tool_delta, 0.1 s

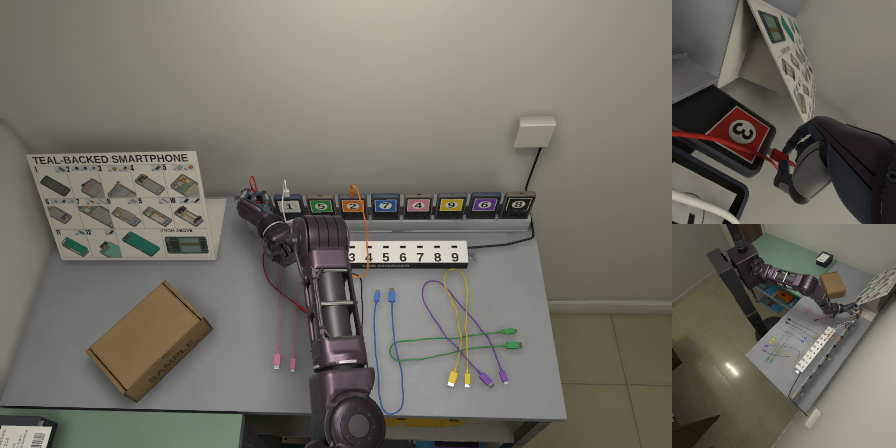R -283 1064 756, 4 8 100, -99 -10 4, 0, tips 13 33 90, 15 54 92, 6 38 53, -8 36 47, -19 35 43. Base. Camera 1240, -7 85 52, 100 8 0

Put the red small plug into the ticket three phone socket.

R501500500500500500500t508526476i508469471m500500500r500500500l501500501 B500500500
